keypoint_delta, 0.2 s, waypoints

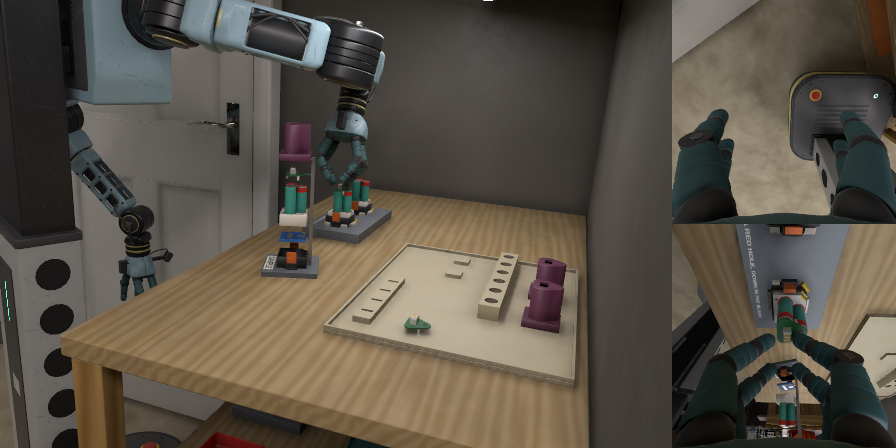R 15 241 1207, -14 93 -33, 94 2 -35, 17, tips 19 -16 131, 19 17 131, -19 16 131, -19 -16 131. L -475 636 1429, 0 100 0, 64 0 -77, 112, tips 19 66 131, 19 -66 131, -19 -66 131, -19 66 131. Base. Camera 1224, 1 27 96, 100 -5 0

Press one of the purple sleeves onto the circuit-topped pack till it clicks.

R503489497498500499508500499t500497500i500503500m500503500r500497500 L500500500r500500500 B500500500
